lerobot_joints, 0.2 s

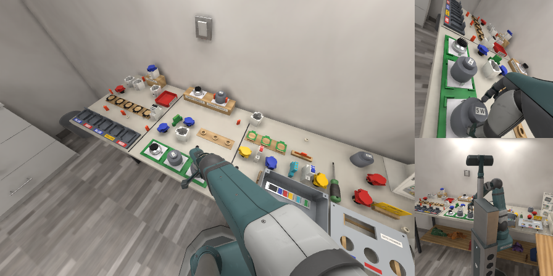R joints -98 11 122 10 0, -25 492 77, 0 0 -100, -14 99 0, 32, tips 15 14 125, 15 79 126, 7 43 71. Torso joints 492. Base. Head 76 55. Camera -43 243 633, 14 56 -82, 97 -24 0
{"j1.pos": -98.1, "j2.pos": 11.1, "j3.pos": 122.4, "j4.pos": 9.6, "j5.pos": -0.1, "grip.pos": 33, "thumb_x.pos": 15.0, "thumb_y.pos": 14.3, "thumb_z.pos": 124.6, "index_x.pos": 15.2, "index_y.pos": 78.8, "index_z.pos": 126.0, "middle_x.pos": 6.5, "middle_y.pos": 42.9, "middle_z.pos": 70.7, "t1.pos": 492.1, "forward.pos": 0.0, "left.pos": 0.0, "turn_left.pos": 0.0, "pan.pos": 76.1, "tilt.pos": 55.0}

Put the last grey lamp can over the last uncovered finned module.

{"j1.pos": -98.0, "j2.pos": 11.1, "j3.pos": 122.3, "j4.pos": 9.6, "j5.pos": -0.1, "grip.pos": 32, "thumb_x.pos": 15.0, "thumb_y.pos": 14.6, "thumb_z.pos": 124.6, "index_x.pos": 15.2, "index_y.pos": 78.6, "index_z.pos": 126.0, "middle_x.pos": 6.5, "middle_y.pos": 43.5, "middle_z.pos": 73.6, "t1.pos": 492.1, "forward.pos": 0.0, "left.pos": 0.0, "turn_left.pos": 0.0, "pan.pos": 76.1, "tilt.pos": 54.9}
